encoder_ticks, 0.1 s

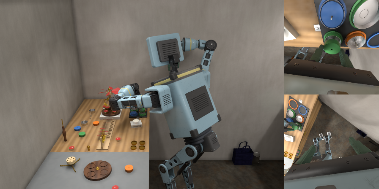R joints 25 137 36 117 144 -89 44, 342 -265 1187, 0 0 -100, 0 -100 0, 110. L joints 103 28 -81 103 98 -91 104, 417 63 870, -31 -17 -93, 49 -87 -1, 52. Torso joints 390. Base. Camera -978 1348 1779, 68 -63 -38, -69 -73 -3
2328,3610,2459,3374,3691,1034,2545,110,3217,2367,1132,3217,3159,1017,3229,52,390,0,0,2048

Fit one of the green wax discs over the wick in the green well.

2328,3610,2459,3373,3692,1033,2545,110,3215,2368,1111,3212,3152,1037,3219,50,390,0,0,2048
